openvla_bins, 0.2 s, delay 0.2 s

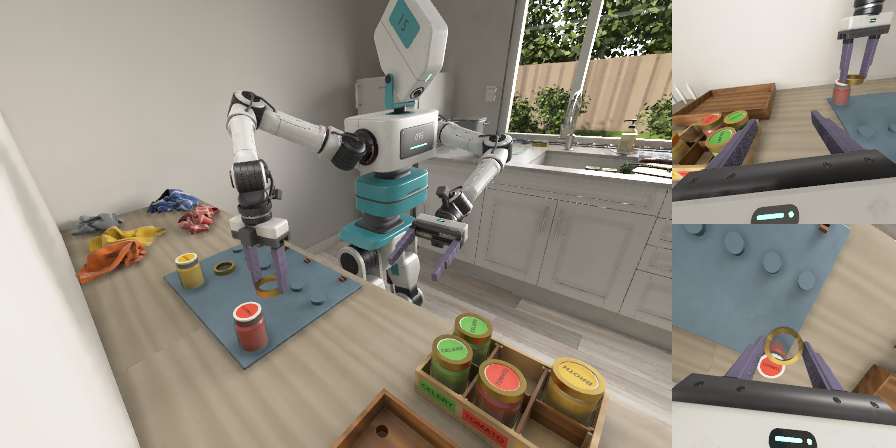R -156 140 718, 7 91 41, 87 14 -47, 67. L 181 98 712, -61 58 -53, -76 -24 61, 100. Base. Camera 1419, -7 -91 -42

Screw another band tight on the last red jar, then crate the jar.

120 137 122 127 110 120 122 128 128 128 128 128 128 198 128 128 128
